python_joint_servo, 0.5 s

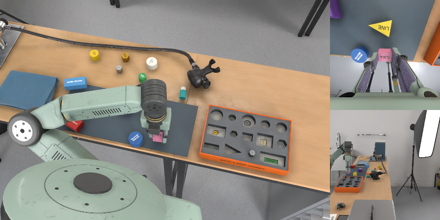R joints -73 107 52 138 49 100 -79, 468 -17 67, -1 0 -100, 7 -100 0, 33. Torso joints 580. Camera 88 -147 1000, 45 12 -89, 22 -98 -2
arm.servo_j([-1.272, 1.870, 0.902, 2.405, 0.859, 1.750, -1.380])
arm.gripper.move(0.033)
torso.move(0.580)

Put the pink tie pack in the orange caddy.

arm.servo_j([-1.259, 1.892, 0.883, 2.375, 0.835, 1.762, -1.381])
arm.gripper.move(0.023)
